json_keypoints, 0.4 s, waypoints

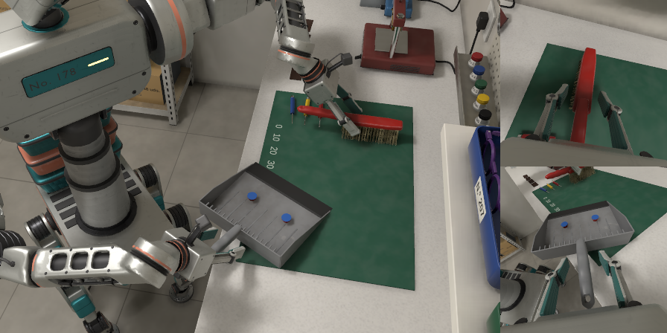R 577 118 47, -22 73 -65, 96 29 0, 69. L 447 616 57, 47 46 -76, 70 -71 0, 69. Camera 1173 -219 1084, -54 37 -75, 56 83 0
{"right": {"points": [603.0, 31.3, 124.8, 534.1, 105.7, 46.6, 619.3, 131.3, 46.5]}, "left": {"points": [391.2, 561.4, 148.3, 478.5, 584.3, 57.5, 415.9, 648.0, 57.3]}}

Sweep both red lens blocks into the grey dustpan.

{"right": {"points": [607.5, 14.3, 162.4, 527.5, 85.3, 84.3, 634.8, 117.7, 84.2]}, "left": {"points": [378.0, 548.0, 183.8, 473.8, 563.3, 93.5, 395.0, 643.5, 93.5]}}
